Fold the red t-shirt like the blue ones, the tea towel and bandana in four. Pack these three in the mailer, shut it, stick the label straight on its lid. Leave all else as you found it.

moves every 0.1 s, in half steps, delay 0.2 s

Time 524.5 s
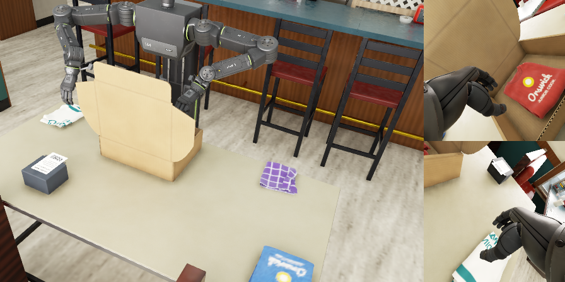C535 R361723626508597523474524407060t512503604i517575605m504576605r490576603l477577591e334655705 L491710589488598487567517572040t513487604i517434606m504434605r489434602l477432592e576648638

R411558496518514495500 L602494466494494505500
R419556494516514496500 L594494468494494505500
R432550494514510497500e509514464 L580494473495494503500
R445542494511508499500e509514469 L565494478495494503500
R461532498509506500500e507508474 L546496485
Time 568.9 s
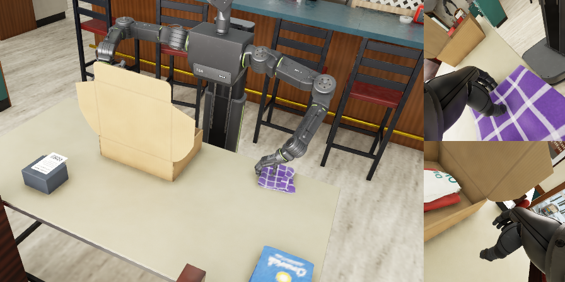C535 R399711619501600500484500401059t513504605i517575605m503575606r490575603l477576591e406665717 L584755557502600499596498471039t513488604i517435605m504436605r489436602l477435592e636670600

L493502504i500505500m500505500r500505500l500505500
L493502504t500495500i500506500m500505500r500506500l500505500
L493504504t500495500i500506500m500505500r500506500l500505500
L493504504t500494500i500506500m500505500r500506500l500505500
L493504504t500494500i500506500m500505500r500506500l500505500
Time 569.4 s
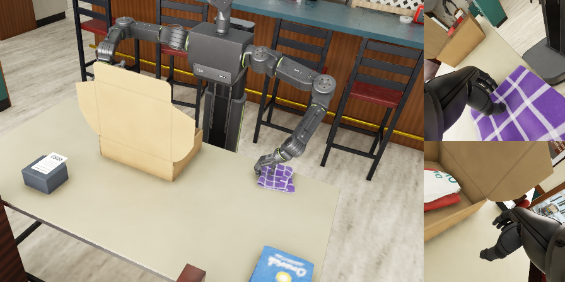C535 R399711619501600500484500401059t513504605i517575605m503575606r490575603l477576591e406665717 L583755558502600499596498471030t512485605i517442606m504444605r489444602l477443592e636670600

L493504504t500493500i500507500m500505500r500506500l500505500
L493504504t500492500i500507500m500505500r500506500l500505500
L493504504t500491500i500508500m500506500r500506500l500505500
Lt501496499i500508499m500506499r500506500l500505500
L496504505i500509499m500506500r500506500l500505500
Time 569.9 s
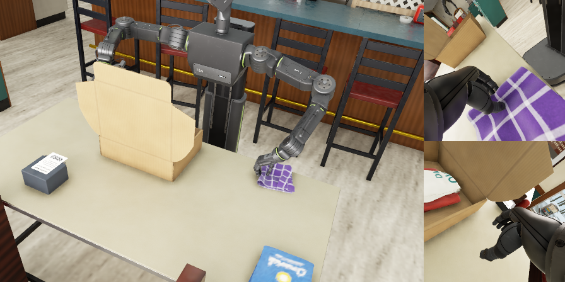C535 R399711619501600500484500401059t513504605i517575605m503575606r490575603l477576591e406665716 L581755558502600499596498471021t512483605i517449606m504450606r489452603l477450592e636670600

Li500509498m500506500r500506499l500505500
Lm500505500l500506500
Lt501494500i500504499
Lt502484497i499506498m500503498
Lt503473493i499510496m500505497
